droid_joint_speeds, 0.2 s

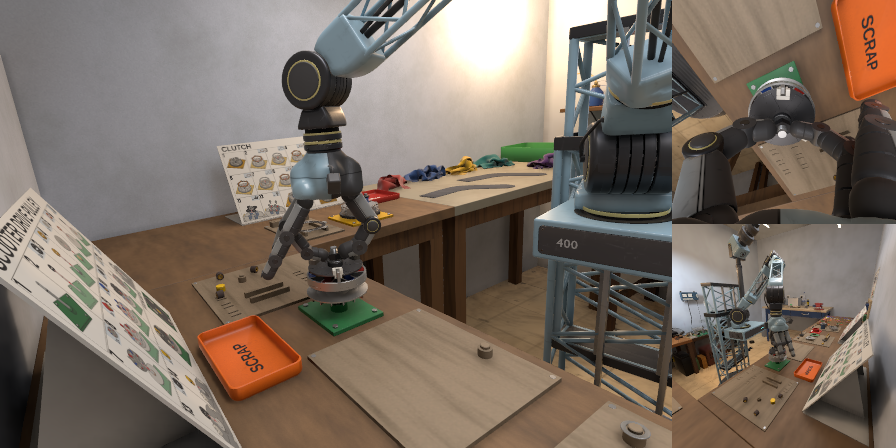R joints -21 37 -69 115 43 58 -32, 544 -292 97, 1 0 -100, 80 -61 1, 15, tips 0 -21 157, 30 106 172, 0 17 161, -30 97 175. Torso joints 389. Base. Camera 950 187 321, -64 -73 -26, -73 67 -9

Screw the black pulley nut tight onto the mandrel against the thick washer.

[-0.16, 0.31, -0.35, -0.01, 0.30, 0.27, 1.54, 1.00, 0.000, 0.000, 0.000, 0.000, 0.011, -0.007, 0.000, 0.000, 0.000, 0.000, -0.009, 0.006, -0.002, 0.000, 0.000, 0.00]
